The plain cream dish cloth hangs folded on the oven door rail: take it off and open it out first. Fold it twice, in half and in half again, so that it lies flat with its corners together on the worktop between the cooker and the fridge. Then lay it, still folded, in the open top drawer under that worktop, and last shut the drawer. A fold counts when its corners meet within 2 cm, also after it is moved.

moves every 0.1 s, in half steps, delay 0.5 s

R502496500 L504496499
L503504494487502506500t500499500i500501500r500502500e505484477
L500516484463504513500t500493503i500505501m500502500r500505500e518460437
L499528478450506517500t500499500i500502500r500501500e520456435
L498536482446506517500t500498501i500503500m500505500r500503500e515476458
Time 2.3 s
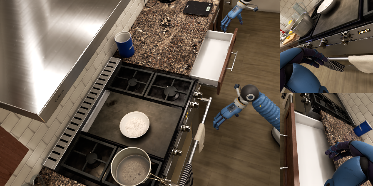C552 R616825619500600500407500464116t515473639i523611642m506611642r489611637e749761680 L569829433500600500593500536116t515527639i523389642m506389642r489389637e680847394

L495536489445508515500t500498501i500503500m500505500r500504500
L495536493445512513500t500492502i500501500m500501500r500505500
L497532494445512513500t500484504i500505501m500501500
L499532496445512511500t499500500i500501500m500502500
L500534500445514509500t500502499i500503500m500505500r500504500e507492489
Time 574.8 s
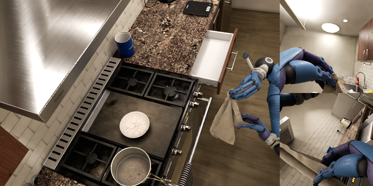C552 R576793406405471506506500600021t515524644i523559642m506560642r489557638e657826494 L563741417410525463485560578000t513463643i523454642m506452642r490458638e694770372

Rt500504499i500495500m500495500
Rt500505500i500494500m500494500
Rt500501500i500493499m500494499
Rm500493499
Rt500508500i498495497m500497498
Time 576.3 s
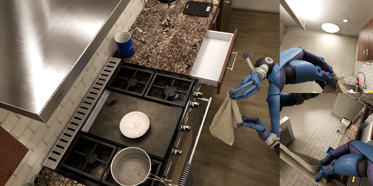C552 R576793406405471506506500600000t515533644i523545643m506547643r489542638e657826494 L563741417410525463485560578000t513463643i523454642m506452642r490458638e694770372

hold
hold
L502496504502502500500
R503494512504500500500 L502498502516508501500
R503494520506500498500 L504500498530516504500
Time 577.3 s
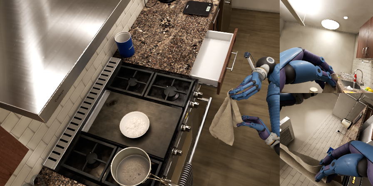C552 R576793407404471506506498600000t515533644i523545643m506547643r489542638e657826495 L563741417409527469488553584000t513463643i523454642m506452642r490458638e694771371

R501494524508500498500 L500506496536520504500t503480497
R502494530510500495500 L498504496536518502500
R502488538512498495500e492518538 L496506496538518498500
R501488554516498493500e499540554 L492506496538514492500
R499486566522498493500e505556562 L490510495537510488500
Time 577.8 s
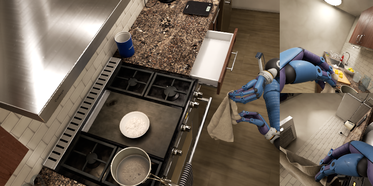C552 R577793412404474503505492600000t514533644i523545643m506547643r489542638e654829503 L563743416404529498504521598000t513463643i523453642m506452642r490458638e698781367

R498488572526498491500e511564567 L488512495537510484500i497511495
R496486574526498491500e504548572 L486514493537510484500
R496484572526498493500e490524579 L486514495537510484500
R496482570526498493500e482508583 L486516497535510484500
R497478562527496489500 L488512499531506486500
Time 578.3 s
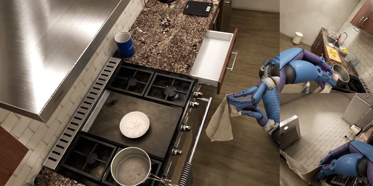C552 R577791422402479499503480598000t514533644i523545643m506547643r489542638e651834514 L562745416406527522519486597000t513462643i523453642m506451642r490458638e700790365

R501476552529494486500e493510566 L490512501525502489500
R502472544531492486500e503518554 L492510504519500489500
R502470538531492486500 L494510506516498491500
R500468536533492486500 L494508508516496491500
R500466536533492486500 L494510508516496491500
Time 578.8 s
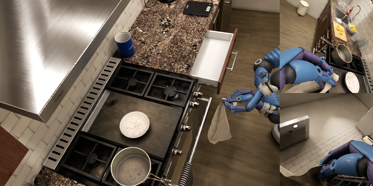C552 R575789439401488493498459591000t514533644i523545643m506548643r489542638e649844535 L558750415413530539523454586000t513462643i523453642m506452642r490458638e698794368

R500466536533492486500 L495510510516496491500
R502468534533492484500 L496508508516496491500
R502468532533492484500e479466555 L496506508516498491500
R500464532533492484500e479460553 L496506508516498491500e491500514
R496458534529490484500i497488494e480460549 L495508510518496491500e489500517
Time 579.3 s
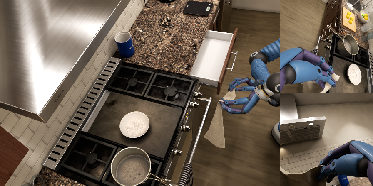C552 R575783451402507484484433572000t513534644i523545643m506548643r489542638e647845553 L555754416416530545516435574000t513462643i523453642m506452642r490458638e695796372

R494452534523488485500e482458547 L493508510518494491500
R490446533519486485500 L491510512519494489500
R488442533517486485500m499490495 L491506514521492489500
R486440533517486485500 L491506516521492489500
R487444529515486485500 L493504512519494489500
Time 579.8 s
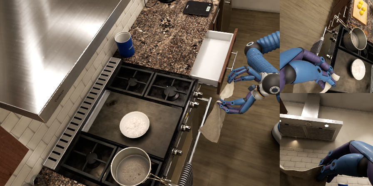C552 R574775460405527482468417546000t513534643i523545643m506549644r489542638e641836568 L553757418417530547509423564000t513462643i523453642m506452642r490458638e693796377

R493462518509490490500 L496500508512496493500
Rt504521498
R504496498
hold
L504496498
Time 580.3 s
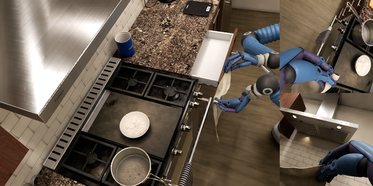C552 R571762468413543477452417526000t513534643i524545643m506549644r489542638e637824580 L550761422417529547496412548000t513462643i523453642m506452642r490458638e689796383

hold
L504496498
R504496498 L506496496
hold
hold
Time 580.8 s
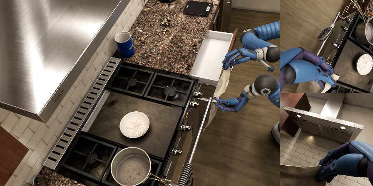C552 R570760470415547476448418523000t513535644i524545643m506549644r489542638e636820582 L549761423417529547494411545000t513462643i523453642m506452642r490458638e688796385

hold
hold
hold
hold
hold
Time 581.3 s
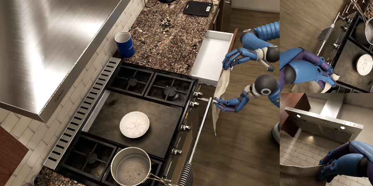C552 R570760470415547476448418523000t513535644i524545643m506549644r489542638e636820582 L550761422417529547494411545000t513462643i523453642m506452642r490458638e688796385

hold
R504496498
hold
hold
hold
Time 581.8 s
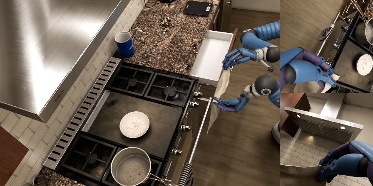C552 R570760470415547476448418523000t513535644i524545643m506549644r489542638e636820582 L550761422417529547494411545000t513462643i523453642m506452642r490458638e688796385

hold
hold
hold
hold
hold
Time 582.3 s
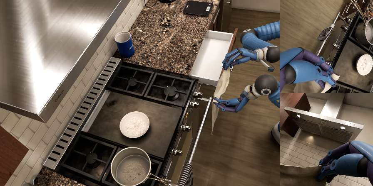C552 R570760470415547476448418523000t513535644i524545643m506549644r489542638e636820582 L550761422417529547494411545000t513462643i523453642m506452642r490458638e688796385

hold
hold
hold
hold
hold
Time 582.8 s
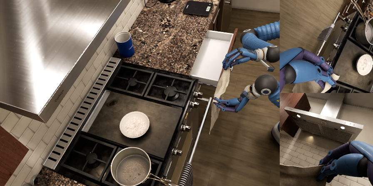C552 R570760470415547476448418523000t513535644i524545643m506549644r489542638e636820582 L550761422417529547494411545000t513462643i523453642m506452642r490458638e688796385

hold
hold
hold
hold
hold
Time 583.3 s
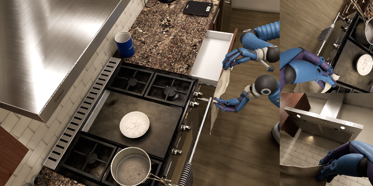C552 R570760470415547476448418523000t513535644i524545643m506549644r489542638e636820582 L550761422417529547494411545000t513462643i523453642m506452642r490458638e688796385

hold
hold
hold
R500498500 L500496500
R484512507500500498500t504527496i495485493m500488494 L484506505t504474495i496514493m500509496
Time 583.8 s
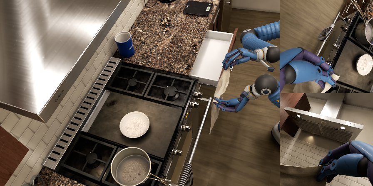C552 R570760470415547476448418523000t513535644i524545643m506549644r489542638e636820582 L550761422417529547494411545000t513462643i523453642m506452642r490458638e688796385

R469524516498500496500t504529495i495484492 L469518512t504472495i496515493
R459530520496500494500 L459524516m499510496
R459530520496500494500m499487493e514532507 L457524516t504472495
R459530520498500494500t506529495i494490495m499486493e518542497 L459524514
R461530518498500494500i494491495e520546491 L461524514
R461528518498500494500e519546487 L463522512
R461526518498500496500i494490494e519544485 L463520514
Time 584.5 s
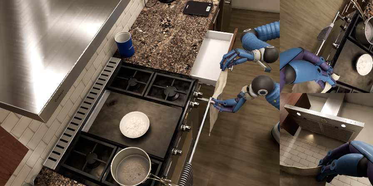C552 R567763471416548475447419523000t513535644i525543643m506549644r489542638e636821584 L546763424417529548494411545000t513462643i523453642m506452642r490458638e686796387

R463520518e514530491 L465516514
R471514516e508516500 L469510514
R473510513500500500500e504508502 L473510511
R473508513e504506502 L475510511
R473508513e504506502 L473508511
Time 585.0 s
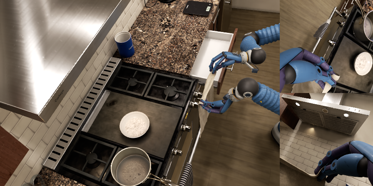C552 R555772477419552474442423525000t511536643i524540641m507550645r489542638e641831584 L534771428417529548494411545000t513462643i523453643m505452643r490458638e682793396

R473510513e504506502 L473508513e486460535
R473510513e504506502 L473510513e486452531
R475506511e502504500 L476508509e488452531
R484504507 L486504505e489464525
Le493478514
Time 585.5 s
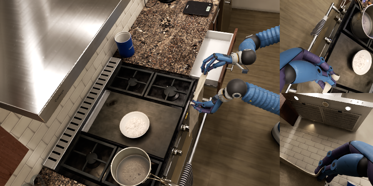C552 R545778481420553473441424526000t511536643i524540641m507550645r489542638e643835584 L524775432417529548494411545000t513462643i523453643m505452643r490458638e678789404

R502496500 L502496498
R502500500 L504500500e495484510
R502516500 L504516500e496490504
R504534500 L504532498e498508504
R504542500 L504542498e498520506
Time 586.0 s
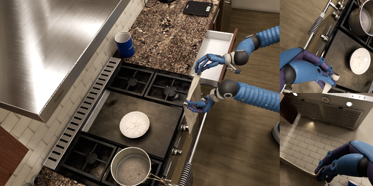C552 R537781485420553473441424526000t511536643i524540641m507550645r489542638e644836585 L516779436417529547494411545000t513462643i523453643m505452643r490458638e676780409

R502544500 L504546498
R502540498 L504540498
R504542498 L506540500
R506540500 L506542500
R504538500 L504538500
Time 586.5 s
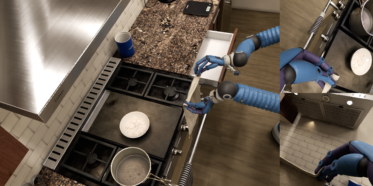C552 R537784485420553473441424526000t511536643i524540641m507550645r489542638e645838586 L516781436417529547494411545000t513462643i523453643m505452643r490458638e676780407

R502522500 L504522500
hold
L504494498
hold
hold
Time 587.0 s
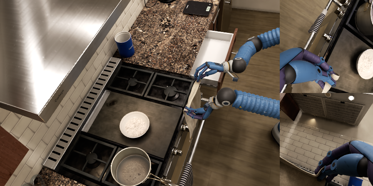C552 R537798485420553473441424526000t511536643i524540641m507550645r489542638e649845588 L516795436417529547494411545000t513462643i523453643m505452643r490458638e678788406

hold
hold
hold
hold
hold
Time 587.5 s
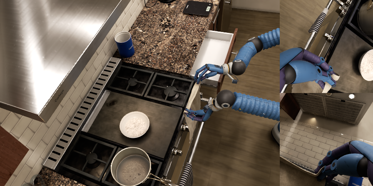C552 R537801485420553473441424526000t511536643i524540641m507550645r489542638e651846588 L516799436417529547494411545000t513462643i523453643m505452643r490458638e678790406

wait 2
R510522495500500498500 L512524495500500498500
R516550493498500494500 L518550493500500496500
R517564489498500492500 L520564491500500496500
R517560489498500494500 L520562491498500498500e508534492
R520560491498500494500 L522562491498500498500
R522560491498500492500 L522560491498500496500
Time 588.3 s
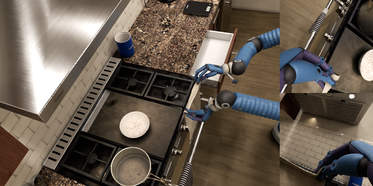C552 R537801485420553473441424526000t511536643i524540641m507550645r489542638e651846588 L516799436417529547494411545000t513462643i523453643m505452643r490458638e678790406

R523558489498500492500 L526558491
R525556489498500494500 L529556488500500496500
R531554486496500494500 L533554486500500496500
R535552484496500494500 L537552484498502496500e521534477
R535550484498500492500 L539552482
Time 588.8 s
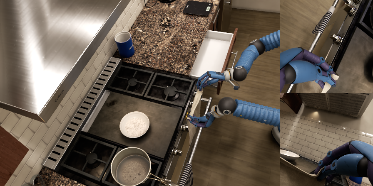C552 R541818483423557472437428528000t511536643i524540641m507550645r489542638e656854589 L520816434418532547491412546000t513462643i523453643m505452643r490458638e681800401

R535552484498500492500 L539550482500500498500
R537548484498500494500 L541550484500500496500
R539548484498500494500 L541548482
R543542482500500498500 L545544482500500500500
R547538480502500504500 L551542477502500504500e544542462
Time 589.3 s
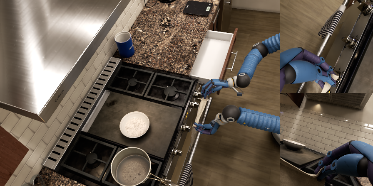C552 R547833480426561470432433530000t511536643i524540641m507550645r489542638e663861588 L527831431419536546488413547000t513462643i523453643m505452643r490458638e687811394

R551532477504500508500 L555536475502500508500e550542455
R553532475504500508500 L557534475504500508500
R551534477504500508500 L555538477504502508500
R547536480505500510500 L551538477505502510500t504472494
R541540482505500510500 L545544480505500510500
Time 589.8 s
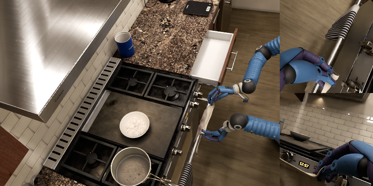C552 R558849475430564469429437531000t511536643i524540641m507550645r489542638e670869587 L538847426420538546487413548000t513462643i523453643m505452643r490458638e696823385

R537546484505500512500 L539552484505500512500e549544481
R535550484505500512500 L535556486507500514500
R531554486505500512500e524518497 L533560486507500512500i496515492e548560504
R525556489505500514500e520514499 L528562491505500512500e545572522
R522556493505500514500e520514497 L524562491505500514500
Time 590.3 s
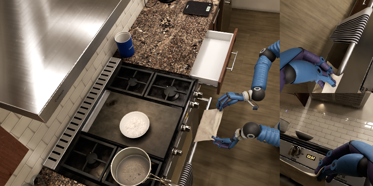C552 R571859469425560471434431529000t511536643i524540641m507550645r489542638e678876586 L552857420417530547493411545000t513462643i523453643m505452643r490458638e712835374

R516552495505500512500e518512495 L516556495505500514500
R510546497507500512500e512508495 L510552495507500514500
R506548500507500512500e508506496 L504552500507500512500t504471494e520544535
R502550500505500512500e506504494 L502554500505500512500m500510495e516552547
R500548500505500512500 L500552504505500512500
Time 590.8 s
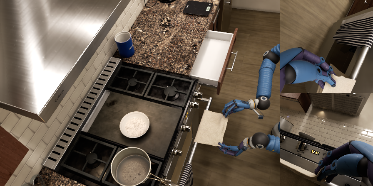C552 R579871466420553474441424526000t511536643i524540641m507550645r489542638e685881586 L560871416415520548502409541000t513462643i523453642m505452643r490458638e726850372

R502544502505500512500 L500548500505498512500
R502526502 L502528502
hold
L502496498500500502500
hold
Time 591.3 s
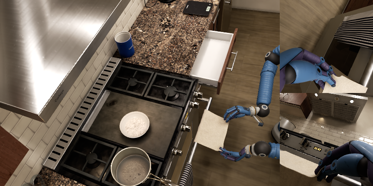C552 R581887465413544477451415521000t511536643i524540641m507550645r489542638e689883585 L563888415413506549514408536000t513462643i523453642m505452643r490458638e733862378

hold
hold
hold
L500496504
R500496502 L498496504
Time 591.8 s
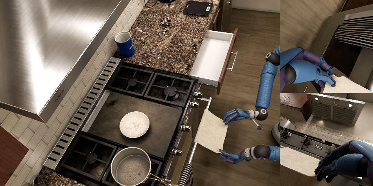C552 R581893465411540477456412520000t511536643i524540641m507550645r489542638e690884585 L563895415413500549519408534000t513461643i523453642m505452643r490458638e735866382

hold
hold
hold
hold
hold
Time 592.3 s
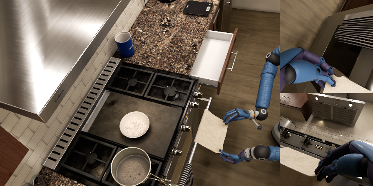C552 R581893465411540477456413520000t511536643i524540641m507550645r489542638e690884585 L563895415413500549519408534000t513461643i523453642m505452643r490458638e735866382

R502496500502500502500
R506502500 L508502500
R512508499500500504500 L514508499
R516510499500500504500 L518512499502500502500
R512512499502500506500 L514512499502500504500
R500524504507500512500 L500526504502500506500
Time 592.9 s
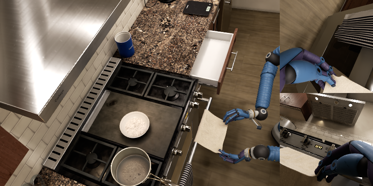C552 R581893465411540477456413520000t511536643i524540641m507550645r489542638e690884585 L562895415413500549519408534000t513461643i523453642m505452643r490458638e735866382

R486536509509500520500 L483540511502500508500
R479544511509500524500e479490485 L475546513505500510500e467496528
R477542511509498524500 L473544513505500512500
R477538511509498520500 L477538511505500510500
R479530511509500518500 L479532513504500508500m500511495
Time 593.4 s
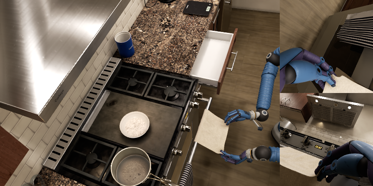C552 R583896465410537478459411518000t511537643i524540641m507550645r489542638e691885585 L565898415413498549520408533000t513461643i523453642m505452643r490458638e737868382

R481524511509500516500 L479524511502500508500
R482520509507500514500 L479520511502500508500i496516492
R484516507505500512500 L481514511502500506500
R486514507505500512500 L484512507502498504500e465482520
R486512509505500512500 L486510507502498504500e476506547
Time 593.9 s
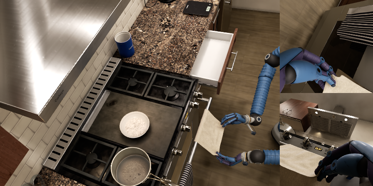C552 R577906468404521480477403510000t511537643i524540641m507550645r489542638e687883581 L559909418414489549529409529000t513461643i523453642m505452643r490458638e731868389

R482514509505500512500 L482512509502500506500e480526579
R482512509505502512500 L485512511502500506500
R490508505504502506500 L495512510
R498498500502500502500
hold
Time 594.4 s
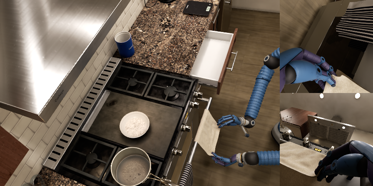C552 R572912470402509481490401504000t511537643i524540641m507550645r489542638e684881576 L553916421415482549535410527000t513461643i524454642m505452643r490458638e721861392

R504496500
hold
hold
R502498500 L506492498
R502498498 L506490498
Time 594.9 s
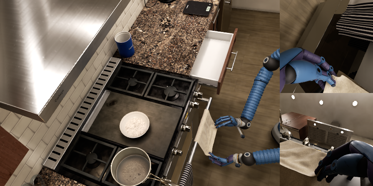C552 R568915472402502482497400501000t511537643i524540641m507550645r489542638e681880572 L549919423415478548538411526000t513461643i524454642m505452644r490458638e718866405

hold
hold
L504494502
hold
hold
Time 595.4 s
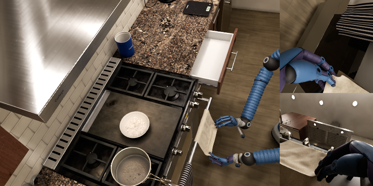C552 R569915472402502482497400501000t511537643i524540641m507550645r489542638e682880572 L549919422415478548537411526000t513461643i524454642m505452644r490458638e718866405

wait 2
R492504506505500512500 L492498504502500506500
R485512511509500522500 L480504509505500512500e459500600
R481514511509500524500 L483514515507500514500e443480599
R483512511509500520500 L482510507505498512500e426448576
R486508507509500518500t506527495 L487508511505498510500i495515493e411420559
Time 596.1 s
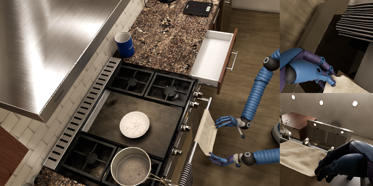C552 R569915471402502482497400501000t511537643i524540641m507550645r489542638e682880572 L549919422415478548537411526000t513461643i524454642m505452644r490458638e718866404

R494504504507500512500t505517498i497497497m499492495r500505500 L495498512502500508500t504483498i497508495m501505496r499495500e432434536
Rt504497501i499511500m499505497r500516501 L504494508t502503502i499494499m501494498r500491499e469468514
R502496502t504483501i500521501m499512498r500520500 Lt502517502i500485500m501488499r500478501
Rt505479501i500520500m499512498 Lt502522501i499485500m500488498r500484500
Rt502484500i500515500r500509499 Li499489500r500490500
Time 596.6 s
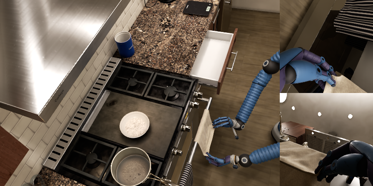C552 R565918473403488481513401495000t511537643i524540641m507551645r489542638e678878563 L545921424417469547545414522000t513461643i524454642m505451644r490458638e708863422

Rt500495500i500505500 L508492502t500505500i499497500m500497500
R502496500 Lr500499500
R506496500t500499500i500500501m500501500r500502500 L510492497t500501500i500499500m500499500r500498500
R522498501t500499500i500501500 L521496489
R538500502t500498500i500502500m500502500r500502500 L537500482t500502500i500498500m500498500r500498500e559556471
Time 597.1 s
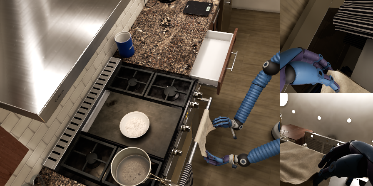C552 R564919474403484481518402492022t515523644i523560642m506562642r489561638e677877560 L543922425419466547548415521020t515475645i524440642m506440642r489439638e700855427

R546502502 L545504478t500502500i500498500m500498500r500498500e564556459
R548500500498500500500t500498500 L541500478t500502500r500498500e550538461
R546498502496502492500 L537498476500500498500e544528460
R544494502493504482500 L535494474498500494500e542520452
R544490500491506476500e530514541 L533488470498500492500e539508438
